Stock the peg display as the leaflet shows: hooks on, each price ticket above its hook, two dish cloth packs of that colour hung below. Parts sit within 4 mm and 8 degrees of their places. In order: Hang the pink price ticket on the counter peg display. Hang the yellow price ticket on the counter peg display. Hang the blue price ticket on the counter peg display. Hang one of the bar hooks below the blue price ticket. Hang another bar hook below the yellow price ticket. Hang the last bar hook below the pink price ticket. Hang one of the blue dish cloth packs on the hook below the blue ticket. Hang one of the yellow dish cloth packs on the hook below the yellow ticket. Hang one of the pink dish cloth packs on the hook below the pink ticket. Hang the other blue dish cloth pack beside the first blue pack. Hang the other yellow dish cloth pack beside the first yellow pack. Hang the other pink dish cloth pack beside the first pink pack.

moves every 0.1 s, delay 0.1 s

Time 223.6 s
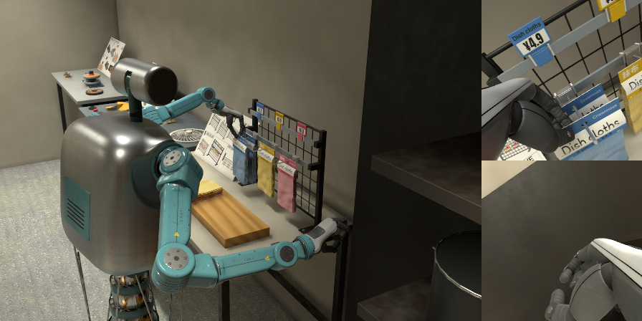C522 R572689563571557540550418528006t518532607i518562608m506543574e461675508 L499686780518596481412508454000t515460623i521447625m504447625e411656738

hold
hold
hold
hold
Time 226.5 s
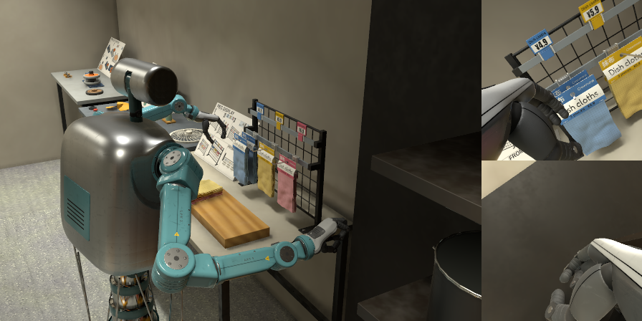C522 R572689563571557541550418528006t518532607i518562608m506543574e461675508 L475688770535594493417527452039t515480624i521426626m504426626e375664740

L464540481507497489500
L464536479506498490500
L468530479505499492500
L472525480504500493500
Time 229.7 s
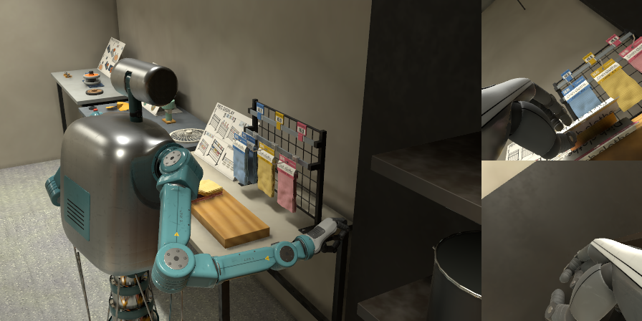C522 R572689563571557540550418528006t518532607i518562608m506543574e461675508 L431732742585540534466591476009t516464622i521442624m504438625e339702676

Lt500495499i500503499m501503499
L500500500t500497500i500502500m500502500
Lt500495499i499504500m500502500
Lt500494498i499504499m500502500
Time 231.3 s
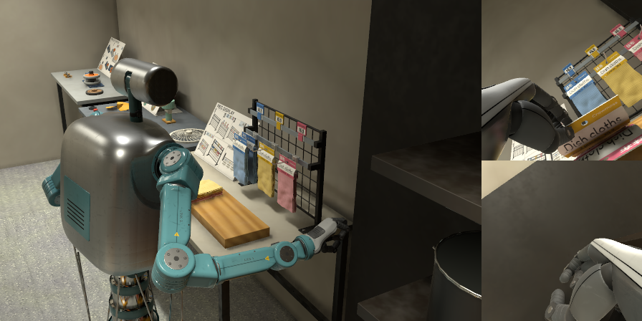C522 R572689563571557540550418528006t518532607i518562608m506543574e461675508 L433727744578550537461586467000t516458623i521446624m504444625e337701674

L512468508489491512500
L515463510489492512500t501488495i499511496m500505498
L519458514488493512500
L522456516487494512500
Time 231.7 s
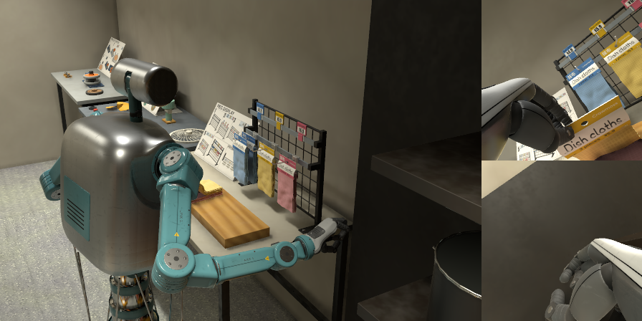C522 R572689563571557540550418528006t518532607i518562608m506543574e461675508 L438713747564569535452571448000t516458623i521446625m504444625e334697678

L525457517487496512500
L527460518487497513500
L527464519487498512500
L526468520488499511500
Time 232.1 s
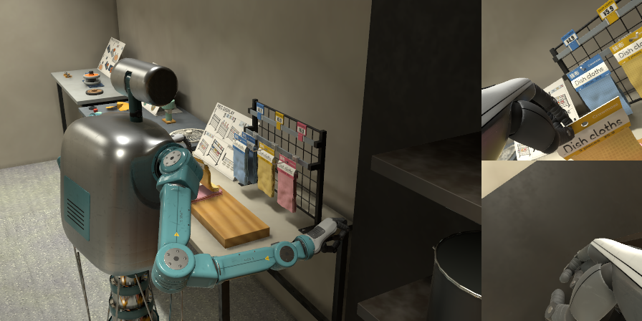C522 R572689563571557540550418528006t518532607i518562608m506543574e461675508 L448696754548584524444550434000t516458623i521446625m504444625e341691707

L526471517488500511500
L528473514489502511500e554488536
L534476504490505509500e563500523
L541484486492509508500e562501515
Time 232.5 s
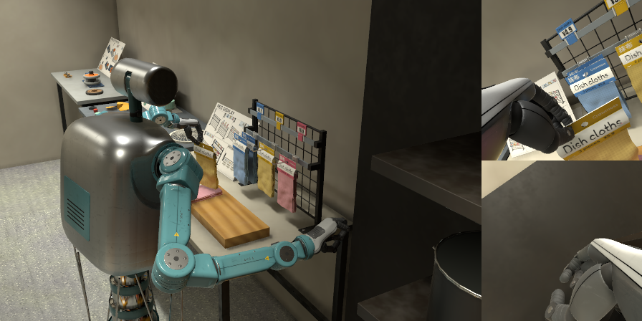C522 R572689563571557540550418528006t518532607i518562608m506543574e461675508 L459685760534594508437529428000t516458623i521446625m504444625e360681728

L545490475494512508500
L545493471495513507500
L545494471495512507500
L545495470494512507500
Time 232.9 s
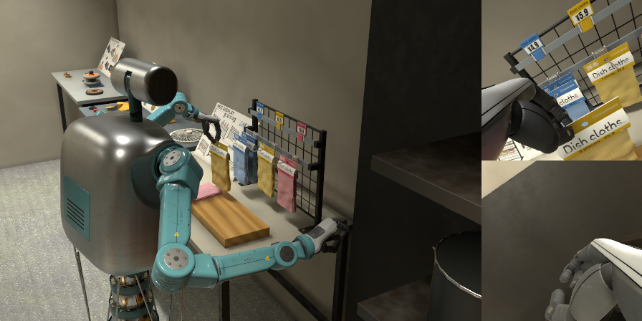C522 R572689563571557540550418528006t518532607i518562608m506543574e461675508 L477681749523597494423514437000t516458623i521446625m504444625e385680734

L545496472494512506500
L544497477495511506500
L541499486496509505500
L534503497
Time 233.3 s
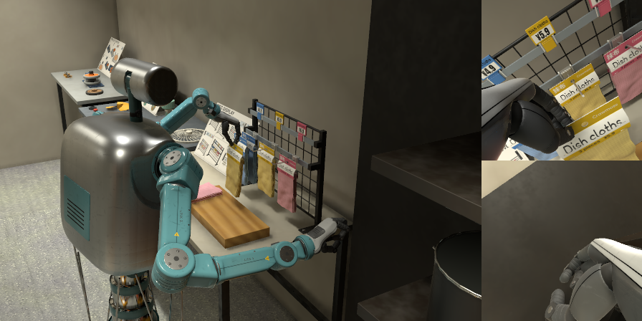C522 R572689563571557540550418528006t518532607i518562608m506543574e461675508 L496680738511598483413501451000t516458623i521446625m504444625e407675732

L523505504
L511503505500500499500
hold
Li499512495
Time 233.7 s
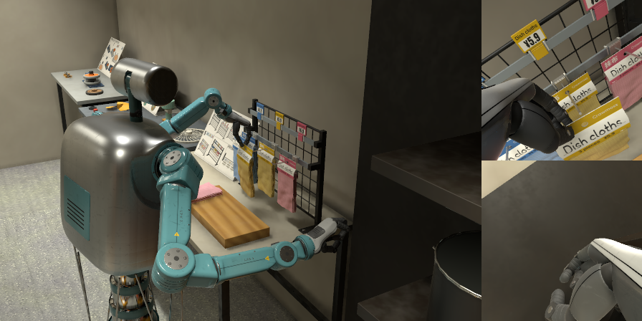C522 R572689563571557540550418528006t518532607i518562608m506543574e461675508 L504681739509598481412499453000t516458623i521446625m504444625e416672730

hold
hold
hold
hold
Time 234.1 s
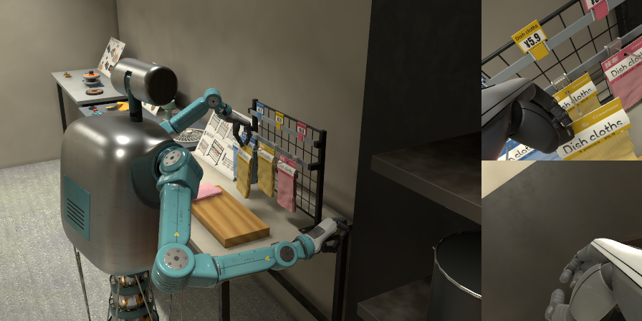C522 R572689563571557540550418528006t518532607i518562608m506543574e461675508 L504681739509598481412500453000t516458623i521446625m504444625e416672730

hold
hold
hold
hold
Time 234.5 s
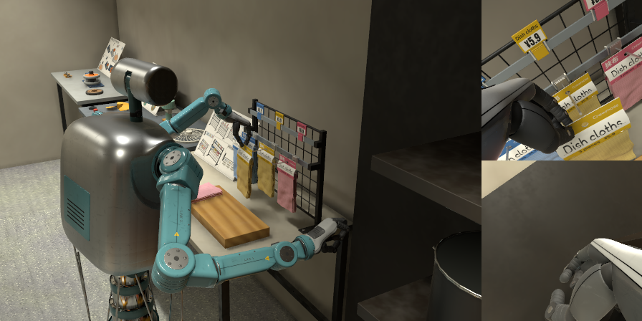C522 R572689563571557540550418528006t518532607i518562608m506543574e461675508 L504681739509598481412500453000t516458623i521446625m504444625e416672730

hold
hold
hold
hold
